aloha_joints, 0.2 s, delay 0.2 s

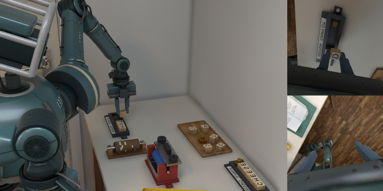R joints 151 58 -127 99 -59 103 -145, 395 -332 331, 0 0 -100, 0 -100 0, 110. L joints 30 145 -98 116 133 -34 75, 22 584 73, 2 1 -100, 75 66 2, 27. Torso joints 337. Base. Camera 744 -711 830, -39 82 -42, 90 43 0
[0.526, 2.524, -1.716, 2.026, 2.330, -0.592, 1.306, 0.24, 2.635, 1.009, -2.216, 1.730, -1.022, 1.794, -2.536, 1.00, 0.337, 0.000, 0.000, 0.000]

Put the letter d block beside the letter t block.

[0.551, 2.482, -1.816, 2.020, 2.291, -0.516, 1.285, 0.19, 2.635, 1.009, -2.216, 1.730, -1.023, 1.794, -2.536, 1.00, 0.337, 0.000, 0.000, 0.000]
